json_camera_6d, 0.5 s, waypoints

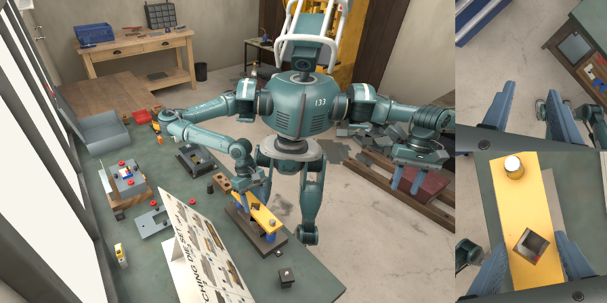R 94 186 855, 25 93 28, -83 36 -42, 56. L 515 106 722, -8 93 36, -93 -21 32, 38. Base. Camera 788, -3 -79 -61
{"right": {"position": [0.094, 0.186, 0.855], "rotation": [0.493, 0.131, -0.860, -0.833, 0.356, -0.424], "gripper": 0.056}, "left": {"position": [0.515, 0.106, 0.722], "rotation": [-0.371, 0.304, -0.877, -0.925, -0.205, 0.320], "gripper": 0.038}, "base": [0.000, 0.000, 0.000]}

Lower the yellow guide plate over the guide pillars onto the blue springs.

{"right": {"position": [0.095, 0.195, 0.864], "rotation": [0.493, 0.126, -0.861, -0.833, 0.355, -0.424], "gripper": 0.046}, "left": {"position": [0.515, 0.105, 0.722], "rotation": [-0.371, 0.304, -0.878, -0.925, -0.205, 0.320], "gripper": 0.038}, "base": [0.000, 0.000, 0.000]}
